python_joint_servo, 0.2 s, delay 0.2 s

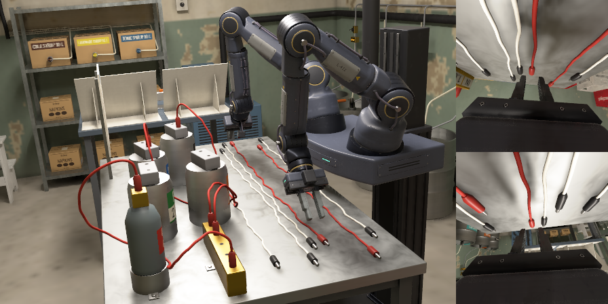R joints 22 42 -35 126 -132 35 9, 226 -560 862, -10 -67 -73, 99 -17 3, 25. L joints -16 58 -5 126 -86 58 4, 343 257 859, 10 67 -73, -99 12 -3, 25. Torso joints 580. Base. Camera 989 1309 1447, -34 -89 -31, -92 38 -7
right.servo_j([0.386, 0.741, -0.605, 2.195, -2.302, 0.604, 0.155])
right.gripper.move(0.025)
left.servo_j([-0.288, 1.020, -0.096, 2.202, -1.493, 1.006, 0.071])
left.gripper.move(0.025)
torso.move(0.580)
base.move(0.000, 0.000, 0.000)

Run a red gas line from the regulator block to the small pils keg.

right.servo_j([0.410, 0.808, -0.588, 2.176, -2.337, 0.661, 0.181])
left.servo_j([-0.291, 1.071, -0.108, 2.178, -1.500, 1.025, 0.052])
